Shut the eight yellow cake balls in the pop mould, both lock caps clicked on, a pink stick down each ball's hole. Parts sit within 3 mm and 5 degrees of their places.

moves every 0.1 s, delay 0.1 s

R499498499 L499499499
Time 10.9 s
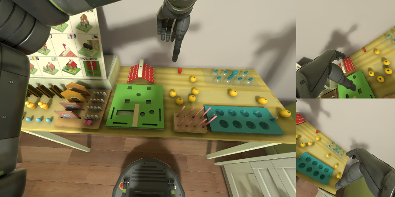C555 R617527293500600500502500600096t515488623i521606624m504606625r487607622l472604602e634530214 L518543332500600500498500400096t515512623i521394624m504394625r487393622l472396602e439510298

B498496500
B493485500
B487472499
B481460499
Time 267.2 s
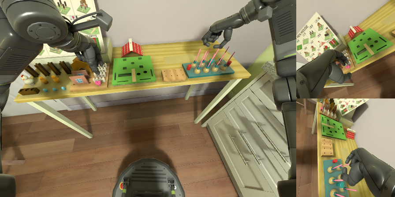C555 R572566369500600500414500550005t518532607i518561607m507544574r490540566l479540559e598551291 L452559328500600500519500402032t515477624i524430625m507430625r490460566l479461559e389549286

R501503498
hold
hold
hold
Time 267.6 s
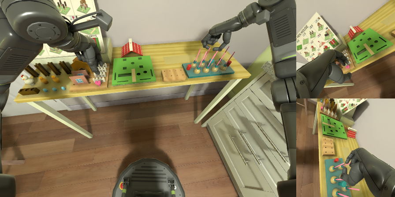C555 R572568369500600500414500550005t518532607i518561607m507544574r490540566l479540559e598552290 L452559328500600500519500402032t515477624i524430625m507430625r490460566l479461559e389549286

R500502498
R500505498
R500507498
R500507499
R500508499
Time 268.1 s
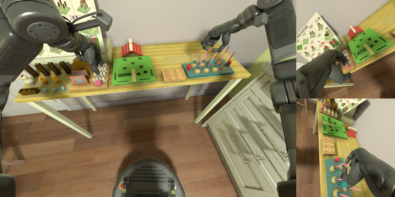C555 R572570369500600500414500550005t518532607i518561607m507544574r490540566l479540559e599554290 L452559328500600500519500402032t515477624i524430625m507430625r490460566l479461559e389549286

R500510500
R500513500i500501501
R500513500
R500509500i499502502
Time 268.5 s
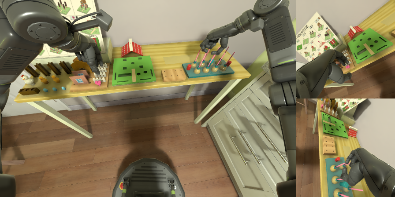C555 R572574369500600500414500550005t518532607i518561606m507544574r490540566l479540559e599556290 L452559328500600500519500402032t515477624i524430625m507430625r490460566l479461559e389549286

hold
Ri499502503
hold
hold
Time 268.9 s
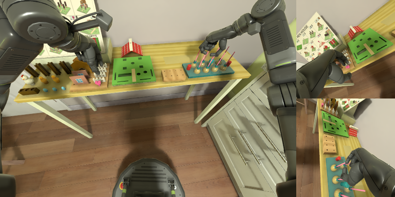C555 R572575369500600500414500550005t518532607i518561608m507544574r490540566l479540559e599557289 L452559328500600500519500402032t515477624i524430625m507430625r490460566l479461559e389549286

hold
R500495499
R500486499
R499469499i500501500
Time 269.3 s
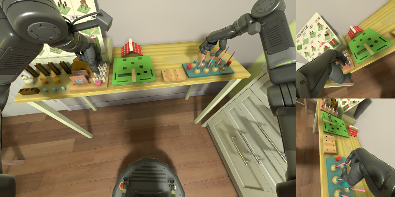C555 R573574369500600500414500550006t518532607i518562609m507544574r490540566l479540559e599556290 L452559328500600500519500402032t515477624i524430625m507430625r490460566l479461559e389549286

R499454498i500500499e493469507
R499445498i500499499e490461508
R500446498t500498500i500502499
R499458499t499492500i499507499
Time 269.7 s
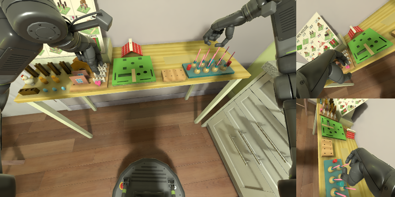C555 R572558369500600500414500550006t518532607i518562608m507544574r490540566l479540559e596543292 L452559328500600500519500402032t515477624i524430625m507430625r490460566l479461559e389549286

R499472499
R500486499
hold
hold
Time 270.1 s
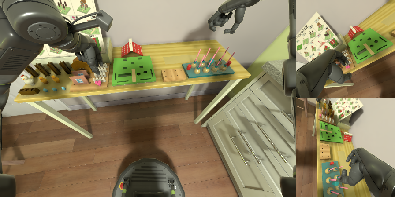C555 R572548369500600500414500550017t517525607i517569608m507544574r490540566l479540559e593537293 L452560328500600500519500402032t515477624i524430625m507430625r490460566l479461559e389549286

hold
hold
hold
hold
